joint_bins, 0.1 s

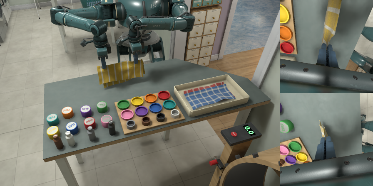R joints 114 54 -105 103 -77 92 -47, 453 -266 148, 2 -1 -100, -100 -7 -2, 2. L joints 96 -4 -81 74 93 -101 -8, 437 -95 148, 0 1 -100, -100 -7 0, 3. Torso joints 292. Base. Camera 1437 -206 822, -74 9 -67, 15 99 -2

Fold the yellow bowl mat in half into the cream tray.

130 123 130 127 130 129 134 1 130 133 129 131 128 125 125 2 128 128 128 128
